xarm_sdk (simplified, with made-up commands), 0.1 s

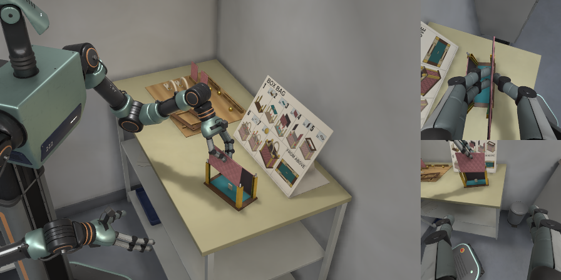R 411 -152 216, 50 71 -50, 82 -58 0, 126, tips 0 -75 146, 12 74 147, -12 74 147. L 571 256 199, 51 -25 -82, -51 -86 -5, 0, tips 0 10 146, 12 -7 147, -12 -6 147. Base. Camera 863 -947 1251, -22 75 -62, 96 29 1
right.set_servo_cartesian([411.5, -152.4, 216.2, -179.5, -60.0, 54.2])
right.set_gripper_position(850)
right.move_thumb(0.0, -74.9, 145.6)
right.move_index(11.5, 73.7, 146.7)
right.move_middle(-11.5, 73.7, 146.7)
left.set_servo_cartesian([571.5, 256.4, 199.2, -176.3, -34.5, -33.0])
left.set_gripper_position(0)
left.move_thumb(0.0, 10.4, 146.1)
left.move_index(11.5, -7.1, 147.0)
left.move_middle(-11.5, -6.4, 146.9)
base.move(0.0, 0.0, 0.0)

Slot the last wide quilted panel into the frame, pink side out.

right.set_servo_cartesian([411.4, -152.5, 216.2, -179.6, -60.0, 54.2])
left.set_servo_cartesian([571.7, 255.8, 194.2, -176.3, -34.5, -33.0])
left.move_thumb(0.0, 4.6, 144.1)
left.move_index(11.5, -3.6, 145.7)
left.move_middle(-11.5, -2.8, 145.5)
base.move(0.0, 0.1, 0.0)
